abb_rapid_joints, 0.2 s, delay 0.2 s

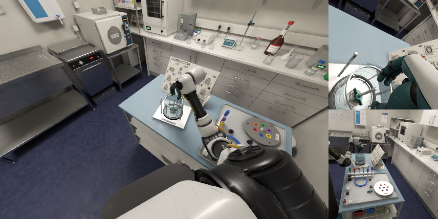R joints 21 26 115 28 -96 6, 498 -320 208, 0 0 -100, 99 11 0, 36, tips 15 21 124, 24 72 126, 6 73 125, -10 40 66, -21 40 59. Torso joints 449. Base. Head -25 50. Camera 62 -36 688, 58 -27 -77, -42 -91 0
MoveAbsJ [21.1,25.7,114.5,28.2,-95.7,5.7], vmax, fine, tool0;
g_MoveTo 36.2;
Set_thumb [14.8,21.2,124.5];
Set_index [24.2,72.0,125.6];
Set_middle [6.1,72.8,125.3];
Set_ring [-10.2,40.2,66.0];
Set_little [-21.2,39.5,59.1];
Set_torso [449.4];
Set_base [0.0,0.0,0.0];
Set_head [-25.0,49.9];

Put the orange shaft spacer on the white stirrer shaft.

MoveAbsJ [14.6,38.9,121.6,48.1,-90.6,3.2], vmax, fine, tool0;
g_MoveTo 35.9;
Set_thumb [15.0,21.6,124.5];
Set_middle [6.1,73.1,125.3];
Set_ring [-10.3,40.0,66.2];
Set_little [-20.8,39.5,59.1];
Set_head [-24.9,49.9];
